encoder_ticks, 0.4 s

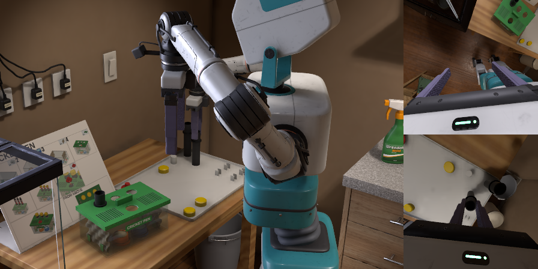R joints 74 93 -89 80 -86 75 -2, 332 -641 132, 0 0 -100, -21 -98 0, 30. L joints 156 48 -110 109 140 -106 60, 300 220 500, 0 0 -100, 0 -100 0, 128. Torso joints 400. Base. Camera 135 1491 1063, 8 -91 -40, -100 -9 2
2891,3107,1037,2954,1065,2907,2027,30,3821,2597,793,3289,3639,846,2731,128,400,0,0,2048

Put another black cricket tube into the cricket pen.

2922,3123,1098,2980,1047,2996,2042,22,3821,2598,793,3290,3638,846,2730,128,400,0,0,2048
